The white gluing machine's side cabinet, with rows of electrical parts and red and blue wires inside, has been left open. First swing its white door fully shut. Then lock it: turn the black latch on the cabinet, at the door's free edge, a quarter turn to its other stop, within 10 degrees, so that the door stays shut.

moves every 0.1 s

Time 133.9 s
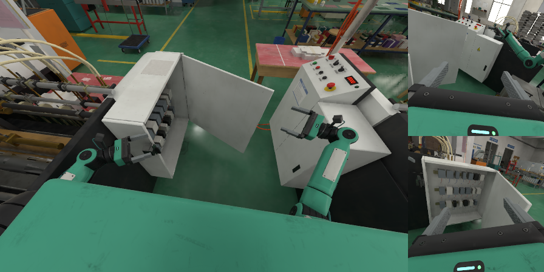C555 R598618361419507558551462577110e593644256 L440625329592506538538488408110e366618218

R500499499500500500460 L500499499
R501497507498502499460
R502494520495506498460
R502491534492511497460
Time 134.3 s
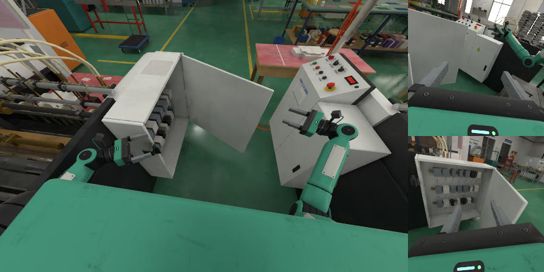C555 R598616367422511562555465576049e594643259 L440625329592506538538488408110e365618218

R503490543489513496460
R504488548488515495461
R504488549487516495500
R504489548487516495500
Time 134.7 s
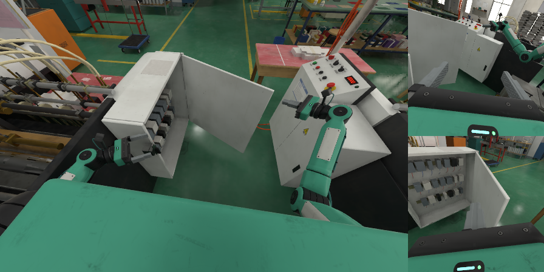C555 R600612387438528573568474568000e596637270 L440625329592506538538488408110e365618218

R505489548487516495500
R505492548487516495500
R505495548488515495500
R505498549488515495500
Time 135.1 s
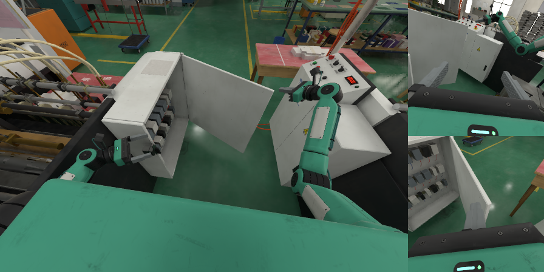C555 R602609408456545578580480557000e597627284 L440625328592506538538488408110e365618217

R505501549487516495500
R504503548487516495500
R504505547487516495500
R504511543487516495500
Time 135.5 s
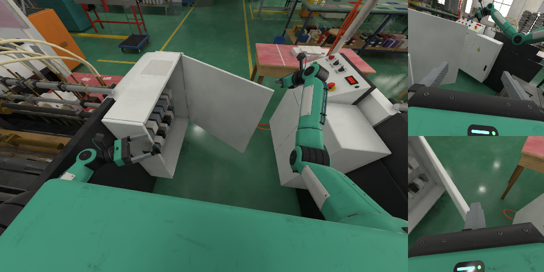C555 R603611426474560576589484543000e594611300 L440625328592506538538488408110e366618217

R504520538488515495500
R504527527489514495500
R504531515490512496500
R502529505494508497500
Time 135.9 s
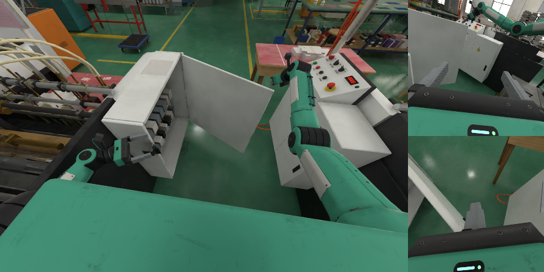C555 R605623439494574567595484527000e589597311 L440625328592506538538488408110e366618217

R501524500497504498500
R501516498
R501506498500500500500
L501499499
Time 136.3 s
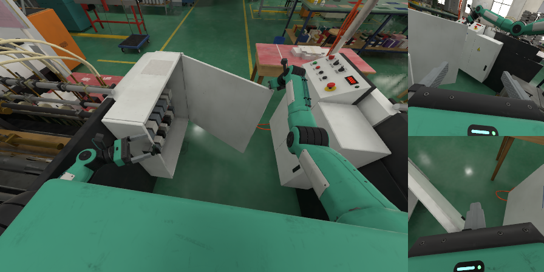C555 R605629439496575566595483525000e588596312 L440625328592506538538488408110e366618217

hold
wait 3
R501498497
hold
hold
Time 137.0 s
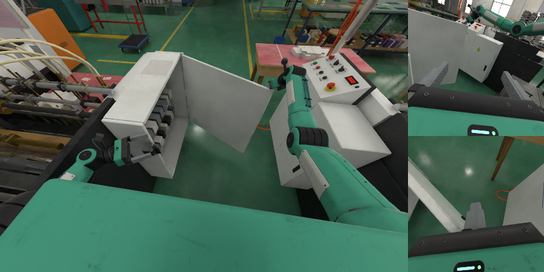C555 R605628439496575566595483525000e588597311 L440625328592506538538488408110e366618217

hold
R495500492
R489500485
R485501480500501500500
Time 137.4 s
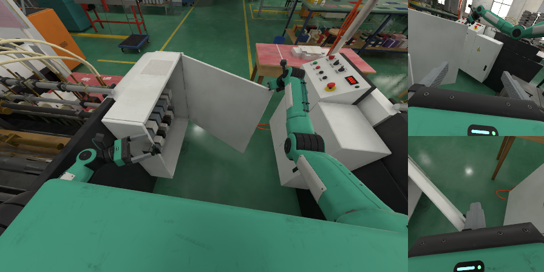C555 R603629436496575566595483525000e587602309 L440625328592506538538488408110e366618217

R484499479
R481500476499501500500
R478500474
R473500469499500500500e493528480
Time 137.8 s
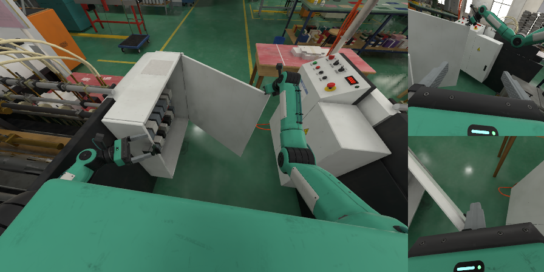C555 R593629425497575566596483524000e584614302 L440625328592506538538488408110e366618217

R469500465499499500500e490529478
R463500461498498500500e475530478
R458500460498497500500e460529479
R456500461498497500500e457526479
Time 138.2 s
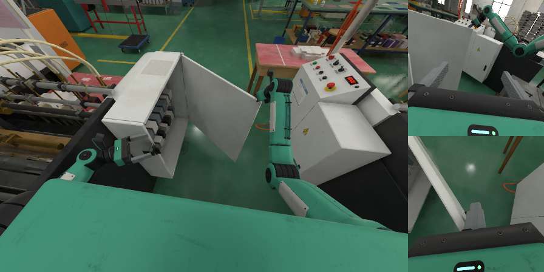C555 R577629409495577564595483527000e575627292 L440625328592506538538488408110e366618217

R455500462499496500500e456522479
R454500464499495500500e457518479
R452500465498494500500
R451500467498493500500
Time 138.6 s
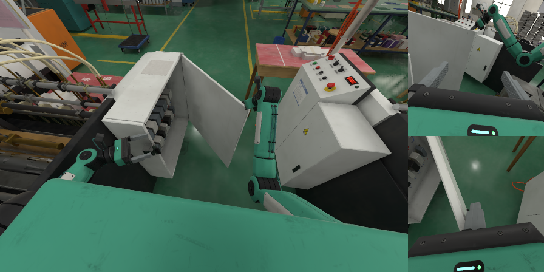C555 R558629394491578562593484534000e558636283 L440625328592506538538488408110e366618217

R450500468499491500500
R449500470499490500500e483510482
R447499471499489500500e493509485
R447499473499488500500e501507488
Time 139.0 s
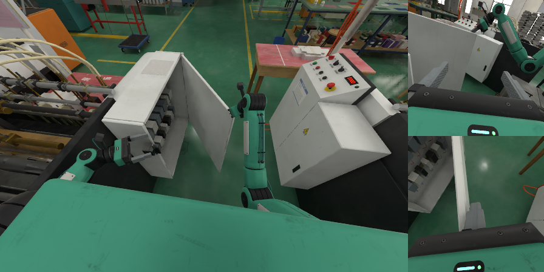C555 R536629382482578560587483547000e551640275 L440625328592506538538488408110e366618218

R446500475499487500500e502505491
R445500477499486501500e502503495
R444500478500486501500e499501498
R443499480500485500500e497499501
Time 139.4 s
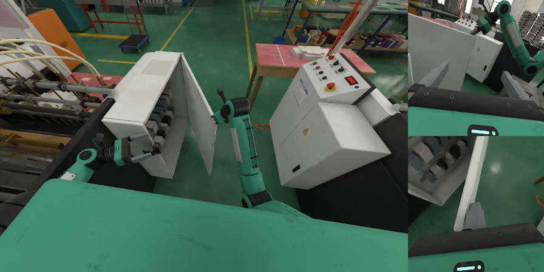C555 R512629373471579555576484563000e551642272 L440625329592506538538488408110e366618218

R442499482500483500500e498497506
R442499484500483501500e497495509
R442499485500483501500e497493512
R442499487500483501500e495490515
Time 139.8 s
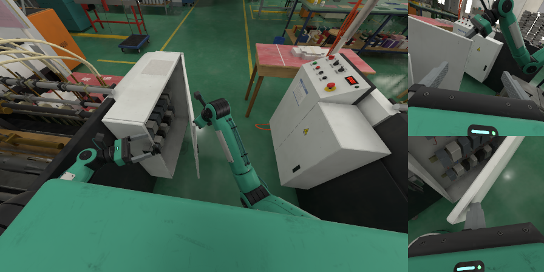C555 R487629366459579546558484580000e550640275 L440625329592506538538488408110e366618218

R442499489500483501500e494488518
R444498491501483502500e495485521
R448498493501484502500e492484520
R455498495501486501500e494482522
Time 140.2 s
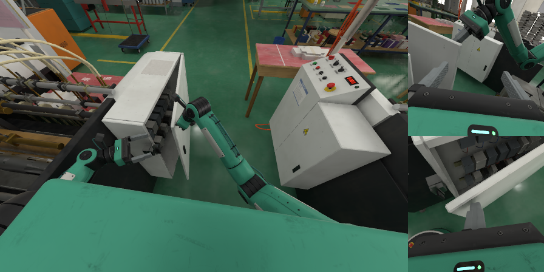C555 R464630363449578536539484591000e548635282 L440625328592506538538488408110e366618218

R460498496500488501500e494482522
R466498498500490501500e496483521
R470498499500491502500e496483519
R474498500501493501500e493485514
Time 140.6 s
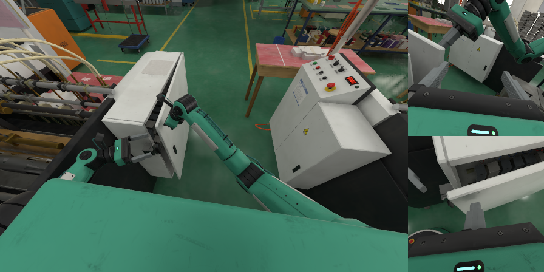C555 R450629362443577528525484595000e546628291 L440625328592506538538488408110e366618218

R478498500501494501500e490488510
R481498499500494501500e493488511
R483498500500495501500e498486514
R486498500500496501500e497487511
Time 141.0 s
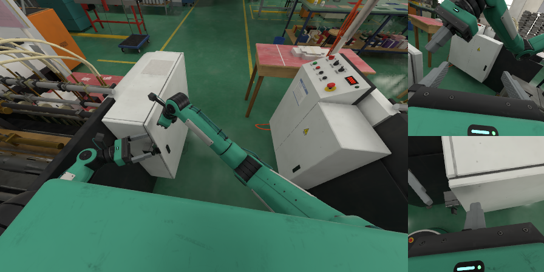C555 R442629362441577524518484597000e543622296 L441625328592506538538488408110e366618218

R488499500500496501500e494491506
R489499499e494492505
R492498499501498500500e497492507
R496498499501498500500
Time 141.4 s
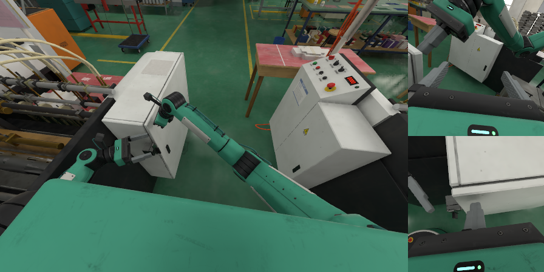C555 R437629362440577522514483598000e542618299 L441625328592506538538488408110e366618218

R499499499
hold
hold
R510506496500500506500
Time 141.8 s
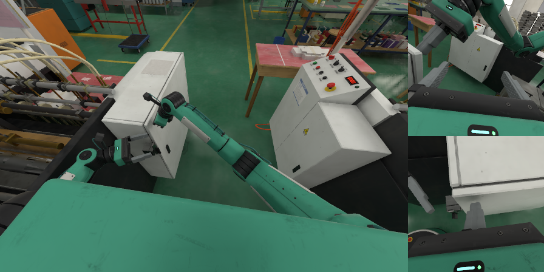C555 R437629362439576522513483598000e542618299 L441625328592506538538488408110e366618218

R518511494500500510500e523522486
R516510495499500508500e526511496
R506502498500499504500e522492511
Re520482519
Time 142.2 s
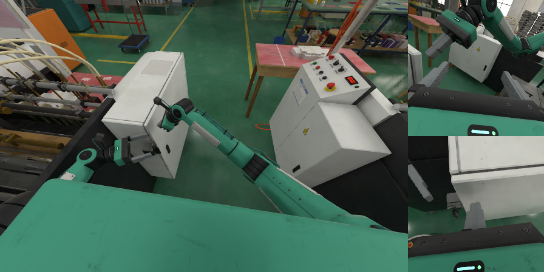C555 R441633361432570521514485598000e551622298 L440625328592506538538488408110e366618218

R500499499500500500540e519479520
R505506496500500505540e522494507
R512516490500499513540e526518486
R515526485499499518521e525534470
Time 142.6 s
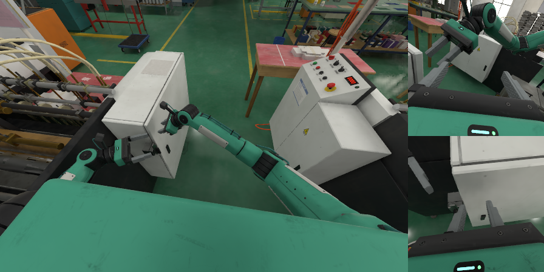C555 R443636359426565520515486598041e561621299 L441625328592506538538488408110e366618217

R512528484499499520500e519535465
R506529483499498520500
R503530484500498520500
R500530484500499519500
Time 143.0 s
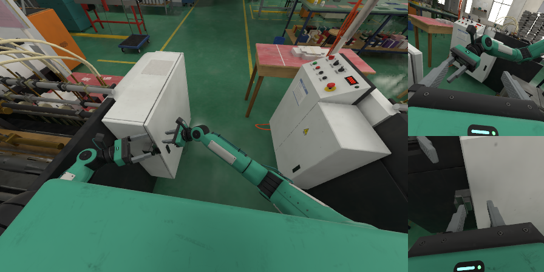C555 R446650353409538517516493598044e567634285 L440625328592506538538488408110e366618218

R499530483499499519500
R496529482499499520500
R494529483500499520500
R492526484500499518500e467514469
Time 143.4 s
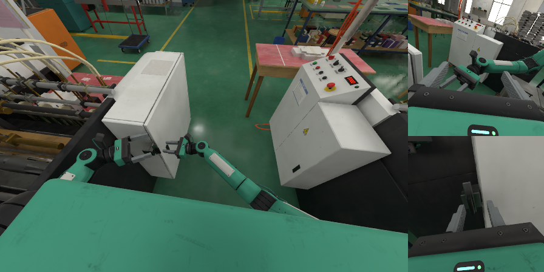C555 R444663346402512515515499599044e560644269 L440625329592506538538488408110e366618218

R491520487500499515500e470507480
R494512491501500510500e479503489
R498504495501500505500
hold
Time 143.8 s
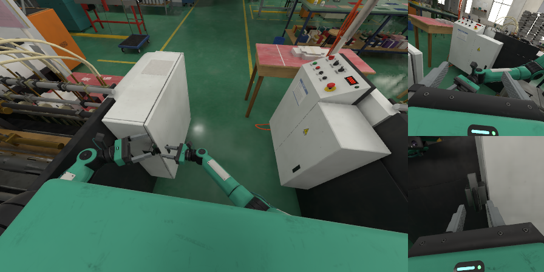C555 R442668343401500515515500599044e551646262 L440625329592506538538488408110e366618218

hold
hold
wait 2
R500499500
hold
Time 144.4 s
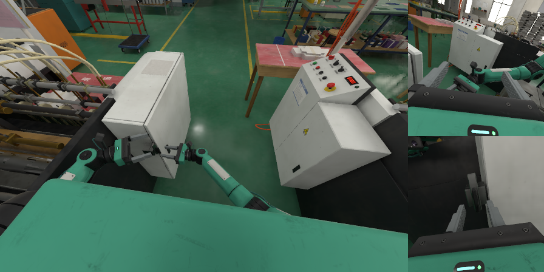C555 R442667344401500515515500599044e551646263 L440625329592506538538488408110e366618218

hold
hold
hold
Re505498505
Re510497509
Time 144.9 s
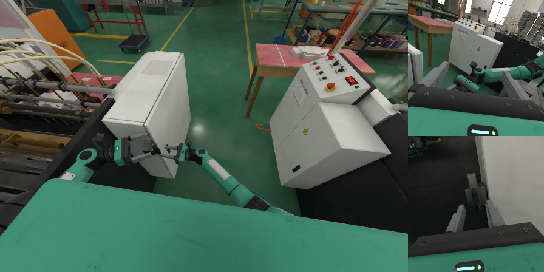C555 R442667344401500515515500599044e552646263 L440625329592506538538488408110e366618218

R500499500500500500482e509496511
R492498501e498495510
R483498502e490493512
R479498501e488492514
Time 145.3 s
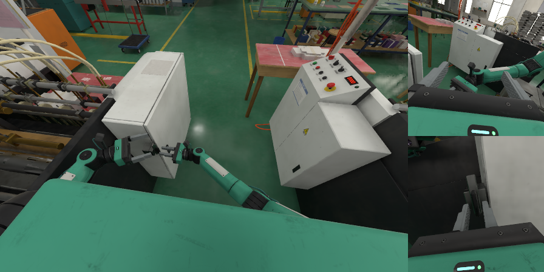C555 R438667344401500515515500599026e552644268 L440625329592506538538488408110e366618218

R482498502e490492514
R491499501e494494508
Re497497503
hold
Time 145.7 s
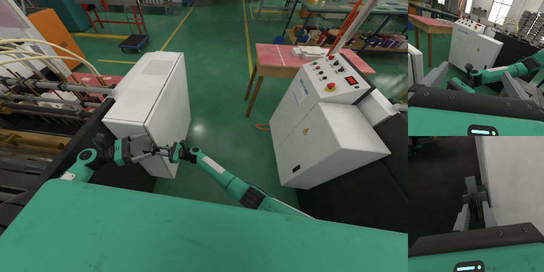C555 R433667345401500515515500599026e550642271 L440625329592506538538488408110e366618218

R500498499500500499474
R500498499
R501499499500500500500
hold
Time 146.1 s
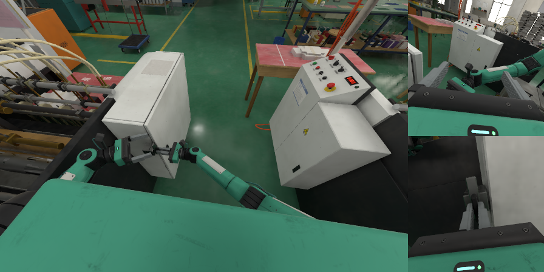C555 R433667345401500514514500599010e550642272 L440625329592506538538488408110e366618218

R501499500498501501500
R501499500489501502500
R501499500478501504500
R501499500465501505500
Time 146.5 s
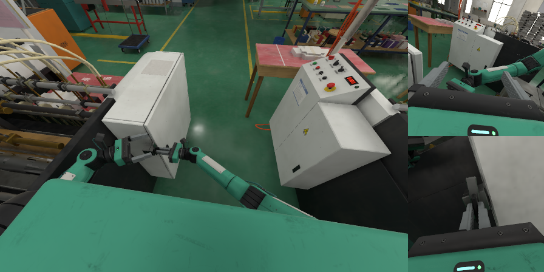C555 R433667345401500514514522597010e550642272 L440625329592506538538488408110e366618218

R501499500456501507500
R501499499451501508500
R501499499449501508500e508495510
R501499499449501508500
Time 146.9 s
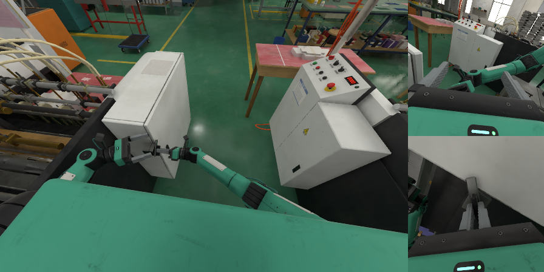C555 R433667345401500514509575565010e552640275 L440625329592506538538488408110e366618218

R501498499452501507500
R501498498459501506500
R501497498468501504500
R501497498478500503500
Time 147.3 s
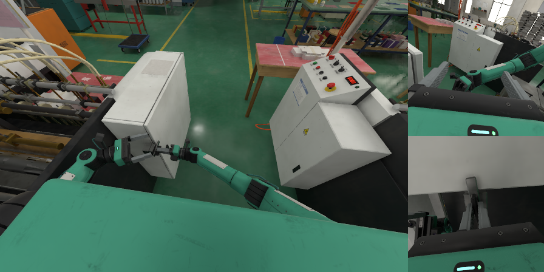C555 R433668345401500515501600507010e555638278 L440625328592506538538488408110e366618217

R501497498486500502500
R501497498493500501500
hold
hold
R501497498498500500520
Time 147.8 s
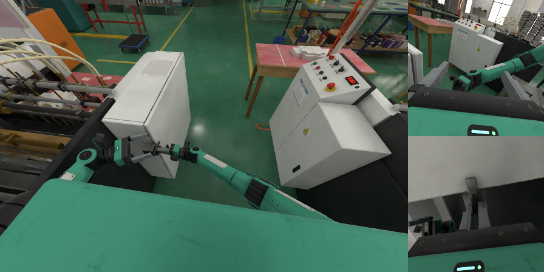C555 R433668345401500515500600500010e555638279 L441625328592506538538488408110e366618217

hold
hold
R501499499
R503499499500500500540
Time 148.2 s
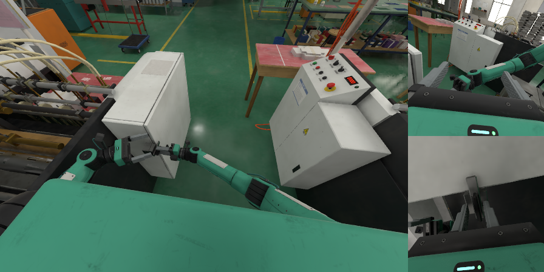C555 R433667345401500515500600498040e555638279 L440625329592506538538488408110e366618218

R516499497500500500540
R533499494500500500540e533503497
R546498492500500500540e545503494
R550498492e546503491
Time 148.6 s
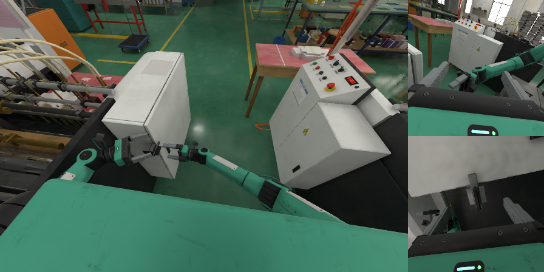C555 R448667343401501515501600498110e568639277 L440625329592506538538488408110e366618218

R544499493e539502490
R533499494e528501492
R518498496e514500496
Re504500499
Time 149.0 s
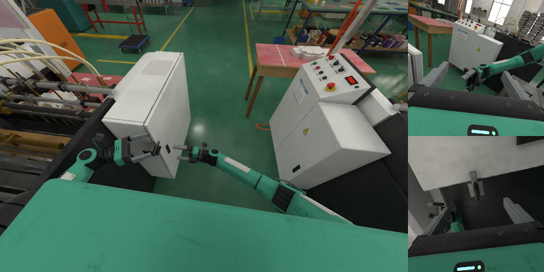C555 R459667341401501515500600498110e581640274 L440625329592506538538488408110e366618218

hold
hold
R501499499
hold
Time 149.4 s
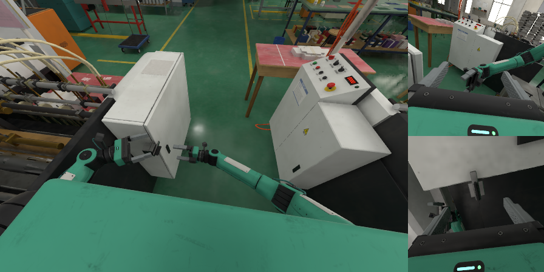C555 R459667341401501515500600498110e581640274 L440625329592506538538488408110e366618218

hold
hold
hold
hold
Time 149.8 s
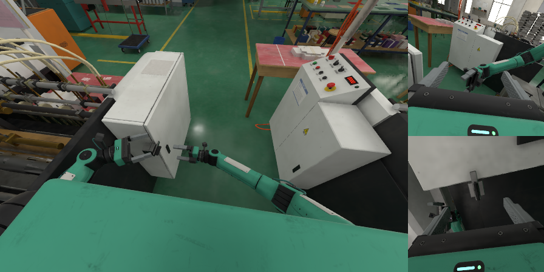C555 R459667341401501515500600498110e581640274 L440625329592506538538488408110e366618218

done
